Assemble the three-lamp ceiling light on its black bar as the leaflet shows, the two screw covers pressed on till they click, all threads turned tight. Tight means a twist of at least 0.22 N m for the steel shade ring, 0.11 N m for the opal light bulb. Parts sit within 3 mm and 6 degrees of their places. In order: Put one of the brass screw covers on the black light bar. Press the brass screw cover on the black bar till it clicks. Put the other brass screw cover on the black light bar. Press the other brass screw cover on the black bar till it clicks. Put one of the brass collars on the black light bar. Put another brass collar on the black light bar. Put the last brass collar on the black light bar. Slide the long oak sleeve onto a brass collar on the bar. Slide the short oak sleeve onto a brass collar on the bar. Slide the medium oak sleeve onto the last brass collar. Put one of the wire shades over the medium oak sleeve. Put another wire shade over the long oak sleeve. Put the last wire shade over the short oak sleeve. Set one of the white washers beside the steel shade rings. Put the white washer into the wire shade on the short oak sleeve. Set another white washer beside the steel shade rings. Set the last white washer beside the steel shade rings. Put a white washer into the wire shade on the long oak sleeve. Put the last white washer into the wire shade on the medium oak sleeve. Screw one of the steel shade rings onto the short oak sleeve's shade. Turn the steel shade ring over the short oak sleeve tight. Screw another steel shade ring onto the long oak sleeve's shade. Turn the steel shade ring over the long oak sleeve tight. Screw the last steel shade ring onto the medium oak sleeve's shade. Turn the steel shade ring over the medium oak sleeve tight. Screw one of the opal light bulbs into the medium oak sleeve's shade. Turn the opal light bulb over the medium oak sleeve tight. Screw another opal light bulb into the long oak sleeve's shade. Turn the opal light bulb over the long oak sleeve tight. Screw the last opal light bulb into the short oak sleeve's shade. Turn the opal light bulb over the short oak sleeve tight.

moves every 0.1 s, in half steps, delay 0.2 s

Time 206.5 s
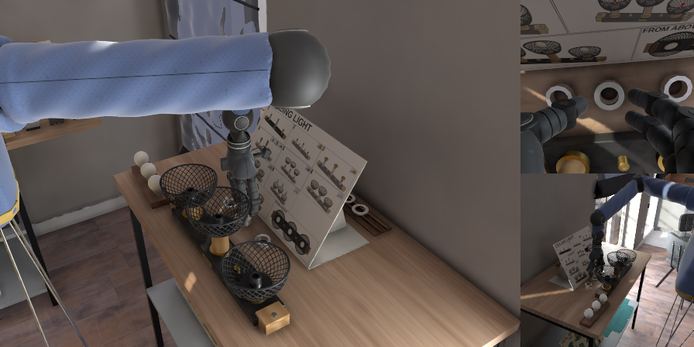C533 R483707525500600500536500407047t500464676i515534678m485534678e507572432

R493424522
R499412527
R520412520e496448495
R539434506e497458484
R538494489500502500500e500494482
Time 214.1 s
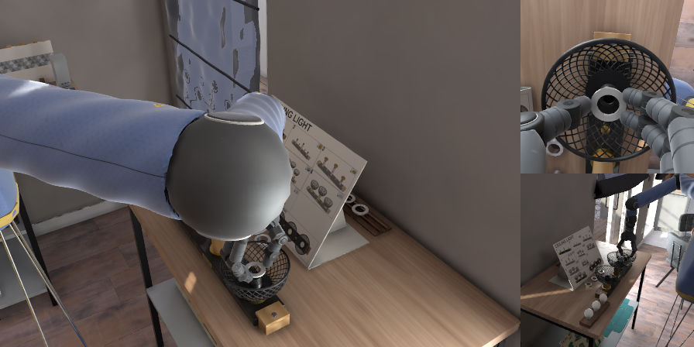C533 R493695452499600500415499448036t500469677i515527678m485528678e489568354

hold
hold
R497502500
R497508500
R497512500
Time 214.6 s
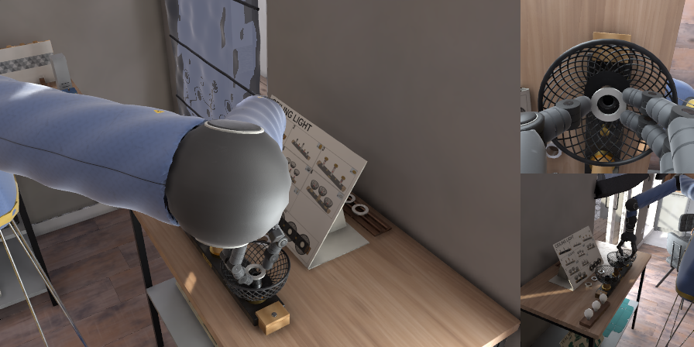C533 R493696452500600500415499448036t500469677i515527678m485528678e489568354

R497516500
R496520501
R496522501
R497512500
R497502500
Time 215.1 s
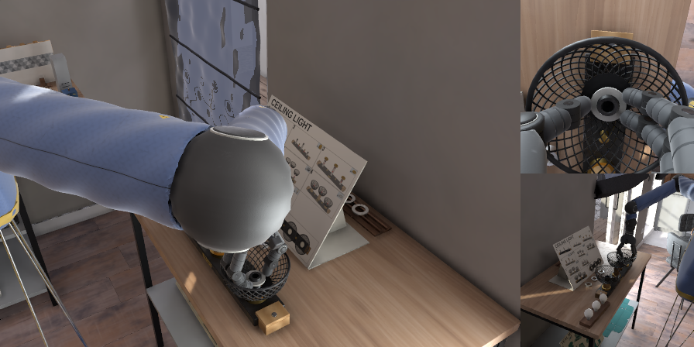C533 R493701452499600500415499448036t500469677i515527678m485528678e489571355

hold
hold
Rt500503499i500498500m500498500
Rt500501500i500500501m500500501
Rt500498500i500502500m500502500
Rt500497500i500503500m500503500
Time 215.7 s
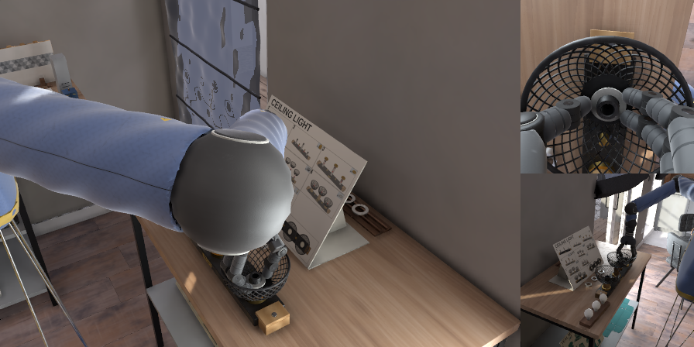C533 R493701452500600500415500448037t500469677i515528679m485528679e489571355

Rt500496500i500504499m500503499
hold
Rt500499500m500503500
hold
Ri500501500m500502500
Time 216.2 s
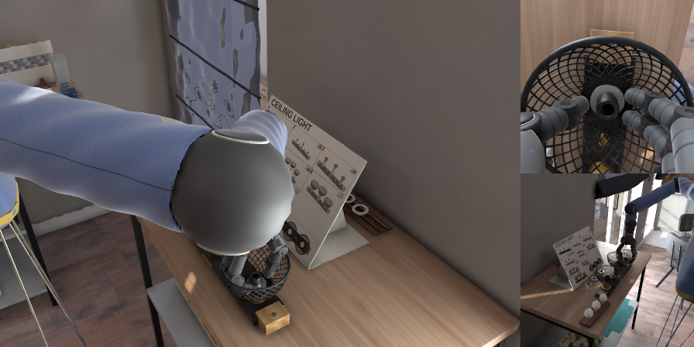C533 R493701452500600500415499448044t500465677i515532678m485532678e489571355

Ri500501500
R497484503m500502500
R496462501
R497440500e490478485
R497424500e488468484
R496426501m500499500e490470485
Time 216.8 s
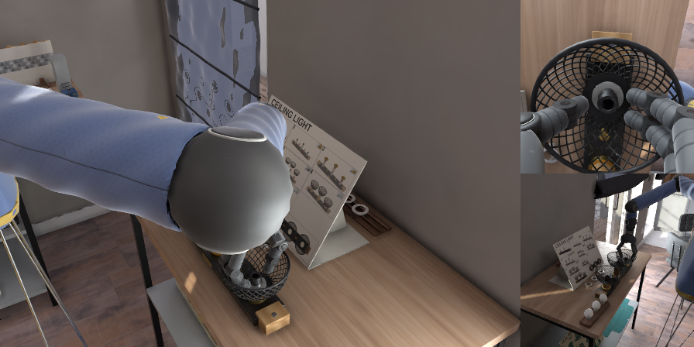C533 R493694452500600500415500448045t500465677i515533678m485534678e488568353

R497440503
R497464503
R498484501
hold
hold
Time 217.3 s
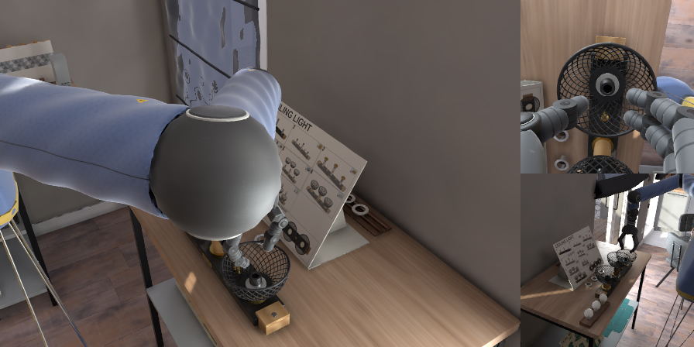C533 R493681452500600500415500448045t500465677i515533678m485533678e486563351

hold
Rt500497501i500503501m500503501
Rt500483505i500517504m500517504
Rt500468505i500537504m500534504
Rt500454501i500544501m500550500
Rt500457495i500542496m500538497
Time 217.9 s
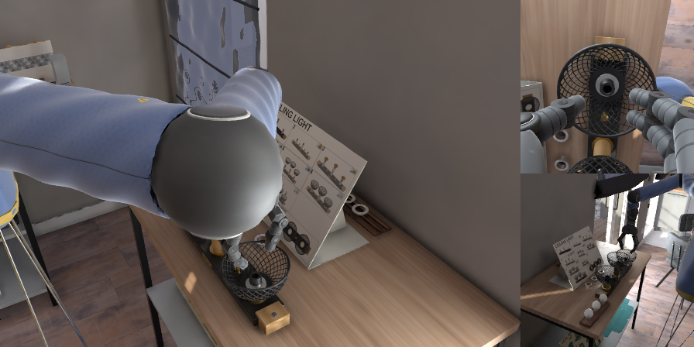C533 R493682452500600500415499448075t500451681i515548682m485547682e487563351

Rt500473495m500526495
Ri500514497m500512497
Rt500495498
Rt500498499m500503499
R510496502t500507500i500491500m500491500
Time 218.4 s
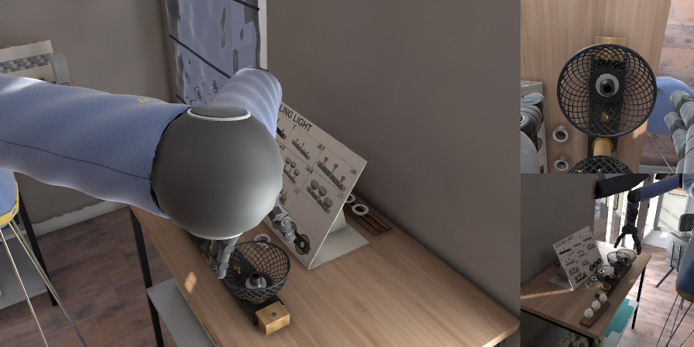C533 R493682452500600500415499448152t500409677i515591678m485591678e487563351

R534496502t500512500i500488500m500488500
R555496503t500512500i500489500m500489500
R568496505t500509499i500490499m500490499
R575498507t500507499i500490499m500490499e507494515
R576500506t500506500i500489500m500489500
